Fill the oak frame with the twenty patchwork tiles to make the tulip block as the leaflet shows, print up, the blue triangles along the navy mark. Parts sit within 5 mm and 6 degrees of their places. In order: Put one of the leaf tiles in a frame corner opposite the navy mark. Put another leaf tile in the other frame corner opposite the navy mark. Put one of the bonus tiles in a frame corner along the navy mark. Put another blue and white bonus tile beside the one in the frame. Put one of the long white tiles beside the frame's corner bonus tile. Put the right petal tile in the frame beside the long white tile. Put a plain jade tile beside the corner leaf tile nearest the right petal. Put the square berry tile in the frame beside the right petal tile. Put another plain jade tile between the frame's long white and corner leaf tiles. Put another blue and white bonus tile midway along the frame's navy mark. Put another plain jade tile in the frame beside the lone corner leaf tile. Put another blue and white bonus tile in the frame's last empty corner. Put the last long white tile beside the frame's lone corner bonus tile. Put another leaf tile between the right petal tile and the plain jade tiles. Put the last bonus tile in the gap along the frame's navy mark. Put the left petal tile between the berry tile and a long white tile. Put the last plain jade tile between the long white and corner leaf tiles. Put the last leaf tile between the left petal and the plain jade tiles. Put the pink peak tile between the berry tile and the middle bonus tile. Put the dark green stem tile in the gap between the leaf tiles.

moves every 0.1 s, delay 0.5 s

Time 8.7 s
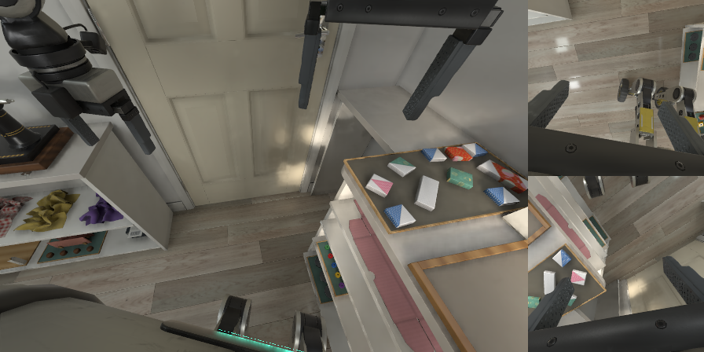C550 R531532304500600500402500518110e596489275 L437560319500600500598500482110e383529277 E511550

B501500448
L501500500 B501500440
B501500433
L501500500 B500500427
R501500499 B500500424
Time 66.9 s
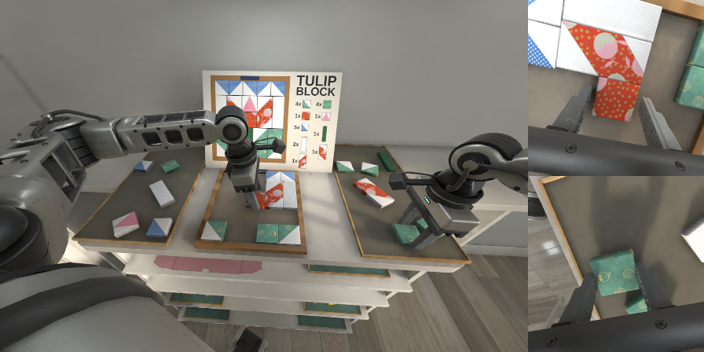C543 R586597312500600500507500600048e617528248 L498597338520598499496500400058e417546322 E529542

R460497508500473500500 L443496522500502504500
R460499508500472500500 L442499522500502504500
R459500508500472500500 L442500523500502504500
R459500508500472501500 L443500523501502503500
R459500508500473501500e474498521 L443500522501501503500
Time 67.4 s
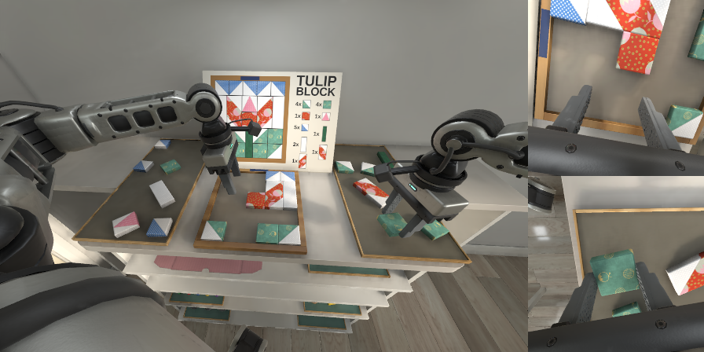C543 R573590314500600500478500598048e614525253 L481589345517599499494500400058e408540316 E529542

R459500508500473500500e473500520 L442500522501501504500
R459500508501472500500e471502520 L442500523501502504500
R459501508501472500500 L443501523500502504500
R460502508500473500500 L443502522500502504500
R461505508500474500500 L445505521501502504500
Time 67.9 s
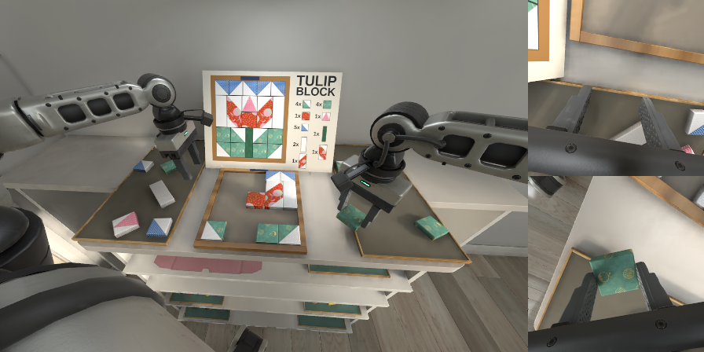C543 R551589318500600500432500573048e602525265 L449589356511599499490500401058e397535304 E529542

R464508507500476500500 L449508520501502504500
R472510506501481500500 L461510516501501503500
R481510505501487501500 L474509511501501502500
R491507502500493501500 L487506506501501502500
R497503500
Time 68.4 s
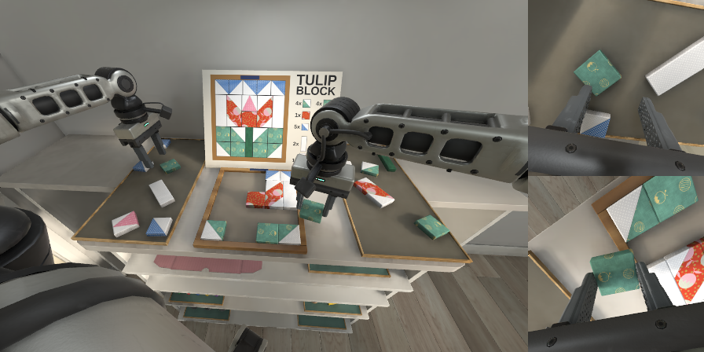C543 R529590322500600500405500530048e586526275 L418589368504600499487500401058e394533300 E529542

hold
hold
R500501500 L500505500
R501503500 L500511501
R501508500 L500513501
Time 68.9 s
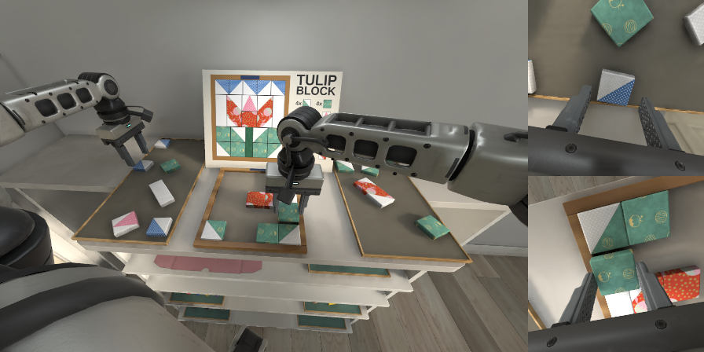C543 R518594324500600500400500504048e574529280 L402593374500600500485500401058e395534302 E529542

R501511500 L501511500
R501510500 L500509500
R501508500 L500506500
R501504500
hold
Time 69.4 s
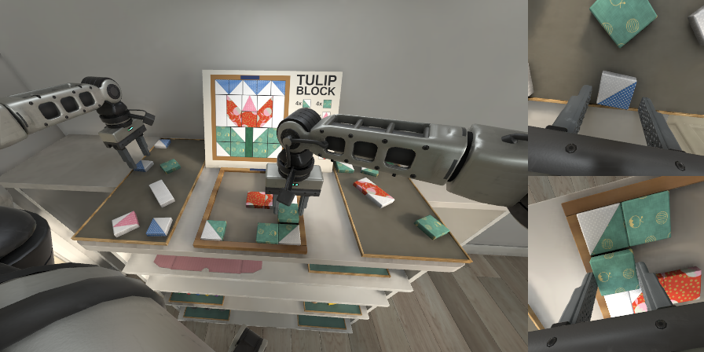C543 R518595324500600500400500505048e574530280 L402596374500600500485500401058e395535302 E529542

hold
hold
R500500500500500499513 L500500500500499500473
hold
R500500500500500500500 L500500500500500500500
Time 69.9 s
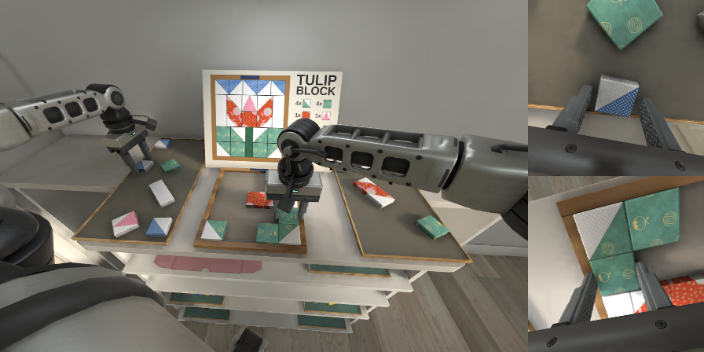C543 R519599324500600500400500505048e574532280 L402599374500600500485500401058e396535303 E529542

hold
hold
hold
R500496500 L500495500
R500490500 L500485500
R504485500500502500500 L505481499500495500500
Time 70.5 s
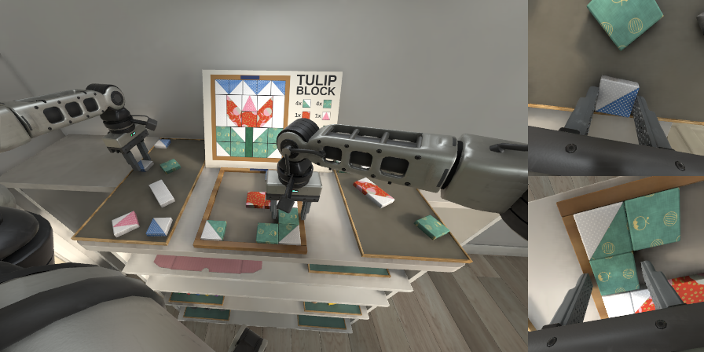C543 R519599324500600500400500505061e574532280 L402599374500600500485500401043e396535303 E529542

R512485499499505500500 L513485498500487500500
R522486497497508500500 L523489497500478500500
R531487496496511501500 L534490496500468500500
R536489496495514501500 L541492494500461500500
R539491496495516501500 L545494494500457500500
R541494496495516501500 L545496494499455499500
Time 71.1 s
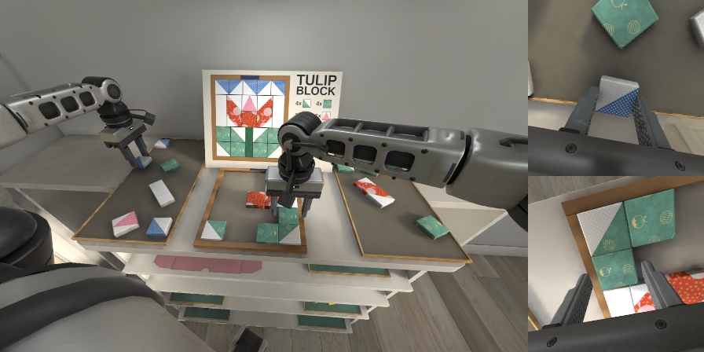C543 R519595324500600500400500506061e575530280 L403594374500600500488500401043e395534302 E529542

R541498496495516502500 L546498494500455499500
R541500496495516502500 L546500493500455500500
R540500496495516502500 L546501493500454500500
R540500496495516503500 L545500494500454499500
R540500496495516503500 L546500494500455499500e517504517
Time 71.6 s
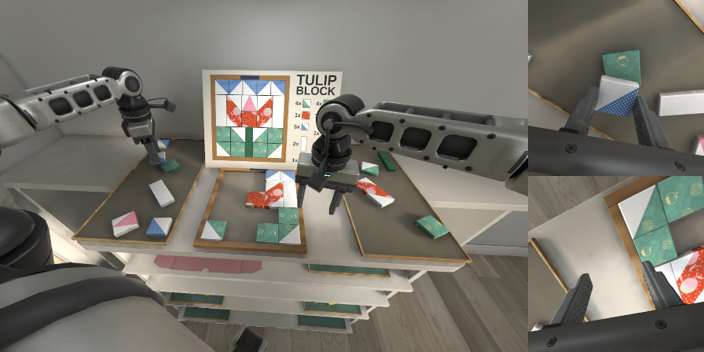C543 R536589323498600493404500528061e587527275 L421589372499600501547501412043e396535304 E529542

R540500496496516503500 L546500493500455500500e520506518
R540500496496515503500 L546500494500455500500e522508518
R540500496496515504500 L545501494500455499500
R539499497497516504500 L545500494500455499500
R540500497497516504500 L546501493500455500500
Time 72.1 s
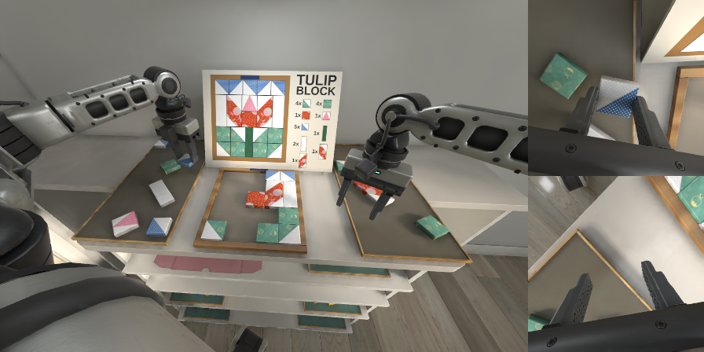C543 R558588321490599486416500555061e600528267 L446589369500600500597500476043e403539311 E529542

R540503497497516504500 L546503493500455500500
R539505497497515504500 L545506494500455500500
R537506498498515504500 L542507494500457500500
R531507498498513503500 L536509495500464500500
R523507498498509502500 L527509497501474500500e520505506
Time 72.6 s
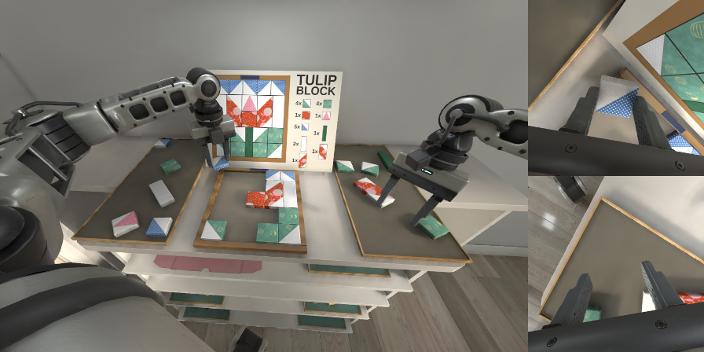C543 R579588319479596483436500577061e609530259 L471589366500600500583500556043e415543321 E529542

R513505500499505502500 L516507498501484499500e511502503
R505502500 L506503499500493499500
R501501500
L500500500500500500500
hold
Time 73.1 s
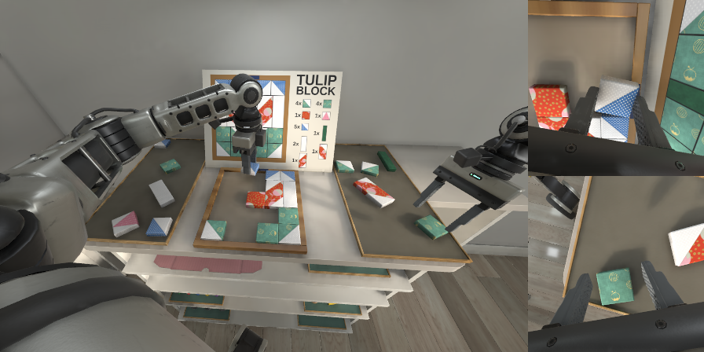C543 R599591318467593486460500592061e614534254 L494592363500600500519500598043e432549329 E529542

hold
R499505500 L500502500
R500511500500498499500 L500504500
R500514500 L500508500
R500512500 L500510500
R500509500 L501510501
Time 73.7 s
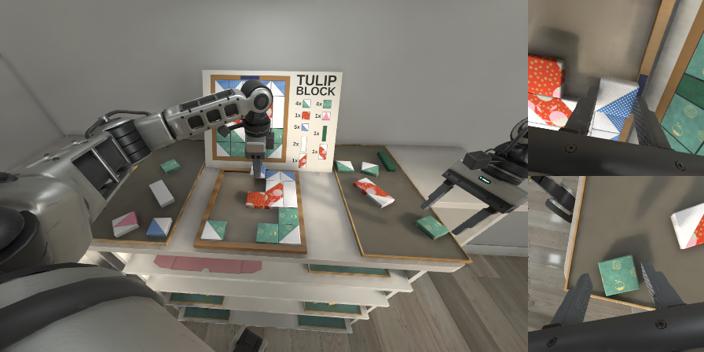C543 R603592318465593487464500593061e614535254 L498594362500600500505500600043e435550329 E529542

R500506500 L502508502
R500503500
hold
hold
R500500500500500500475 L500501501500500500513
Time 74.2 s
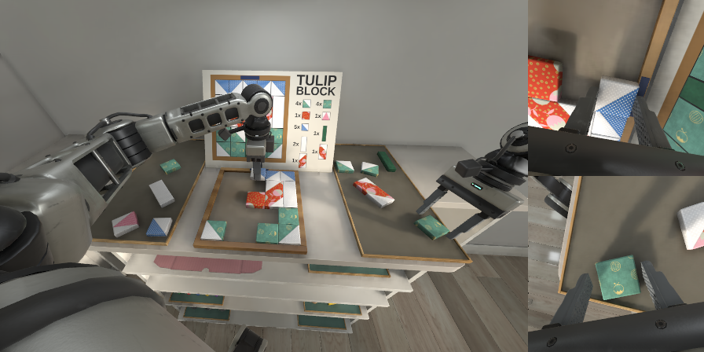C543 R603597318466593486463500593061e613537255 L499597362500600500505500600043e435551329 E529542

hold
hold
hold
hold
hold
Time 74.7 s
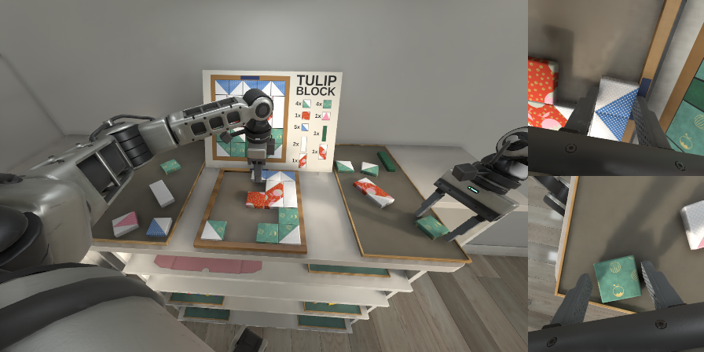C543 R603599318466593486463500593061e613538255 L499599363500600500505500600043e436552329 E529542

R500498500 L500499500
R500490500 L500493500
R498482500 L498487500
R488482500500501501500 L489484500500504501500
R475487500500503501500e504490495 L477485500500509502500
R460489499500504500500 L462485501501515504500
R449490499500505500500 L451487503501519505500
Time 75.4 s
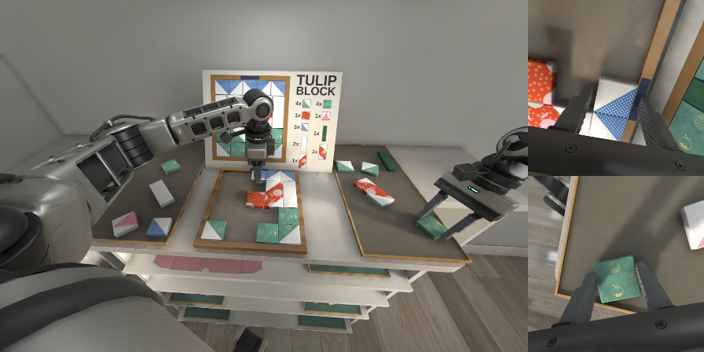C543 R603599318466593486463500593048e613538255 L499599363500600500505500600056e436552329 E529542

R441493499500506500500 L444490506501522505500
R438496499500507501500 L442495508502523505500
R437497499500507501500 L442498512502524505500
R437499499500506501500 L442499515503524506500
R437500499500506500500 L444499519503524505500
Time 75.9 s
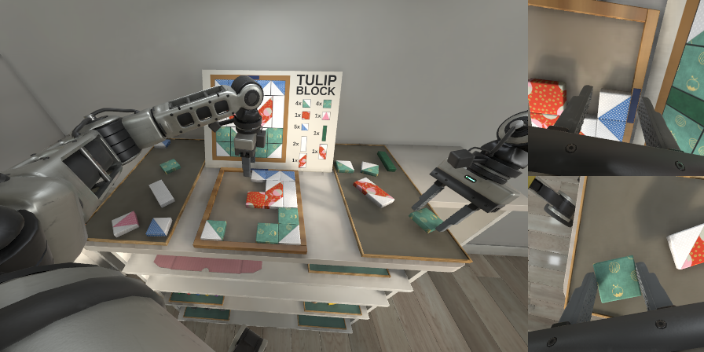C543 R593591318465593487466500594048e615533253 L489591363497600501518500598056e429548328 E529542

R437500499500507500500e483494518 L445499522504524505500
R438499499500507500500 L447500526504524504500
R438500498500507501500 L449500528504524504500
R437500499500507501500 L451500532505524503500
R438500499500506500500 L453499536506524503500
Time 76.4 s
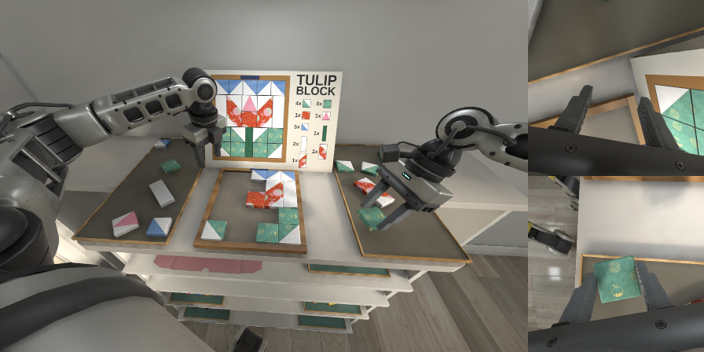C543 R560588316464593491477500597048e611532257 L458588368489599508557500582056e410542317 E529542

R438501499501506500500 L456501539506524503500
R438503499501507500500 L460503541506524502500
R440506499500507501500 L465505543506523501500e512504514
R445508499500506501500 L469506542506521501500e518504519
R458509499500504500500 L478506534505517501500
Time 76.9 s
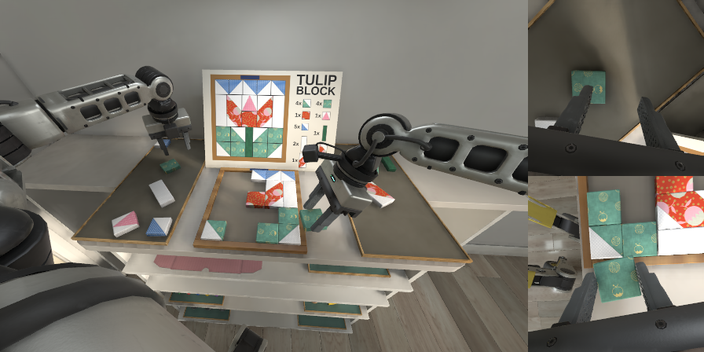C543 R526588315463593496490501599048e598529268 L430588382488597521587500549056e400537308 E529542

R471509499500503500500 L487507524503512501500
R485506500 L495505513502506500500
hold
hold
hold
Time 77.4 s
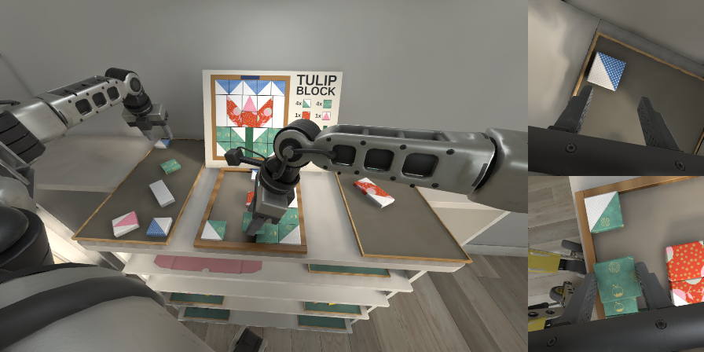C543 R493591314463593500502500600048e576529279 L408590403497594534600500509056e404539312 E529542

hold
L500500500
R500501500 L500503500
R500502500 L500509500
R500506500 L501513500
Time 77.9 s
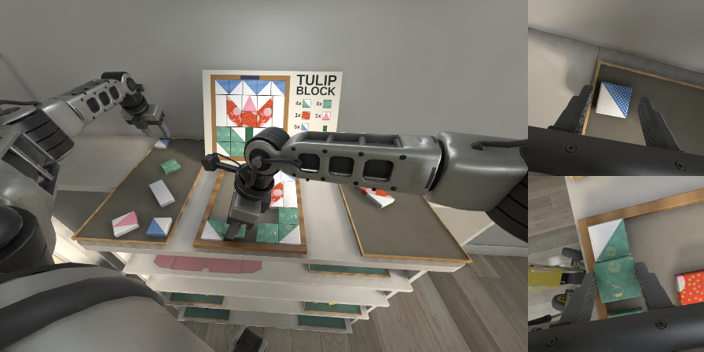C543 R485593314463593501504500600048e569530281 L404592409501593537600500498056e409540317 E529542

R500510500 L501513500
R499511500 L501510500
R499509499 L500508500
R499506499
R499502499 L500501500
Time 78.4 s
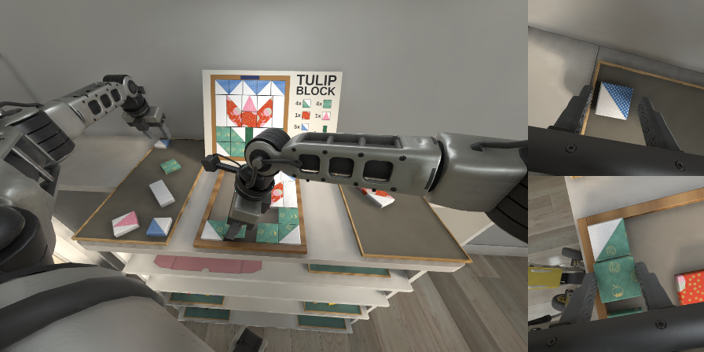C543 R485594314463593501504500600048e569530281 L404594409501593537600500498056e409541317 E529542

hold
hold
R500500500501500500512 L500500500500500500475
hold
R500500500
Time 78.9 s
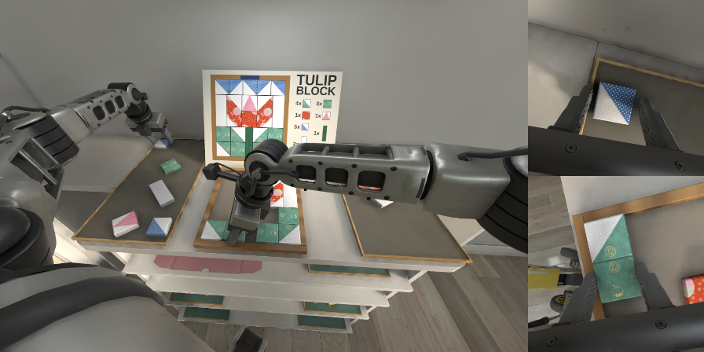C543 R485598313463593501504500600048e569533281 L405599409501593537600500498056e410543317 E529542

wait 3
R500499500 L500499500
R500493500 L500491500
R502487500499501500500 L500482499
R512484498499503499500e511486497 L505482494
R526485496500505498500e521481494 L511487488
R542487494500508497500 L517490480
